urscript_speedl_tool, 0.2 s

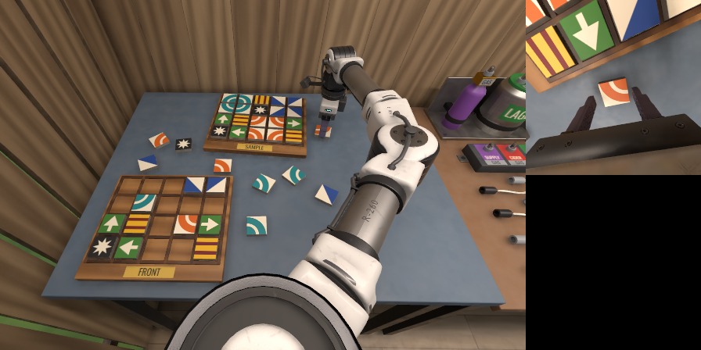R 201 561 643, 1 100 1, 28 -1 96, 64. Base. Head 0 52. Camera 596, 0 79 62, 100 0 0

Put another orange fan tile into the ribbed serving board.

speedl(in_tool([-0.004, 0.005, 0.002, 0.03, 0.01, 0.03]), a=5)
rq_move(106)
set_base([0.000, 0.000, 0.00])
set_head([0.00, 0.00])
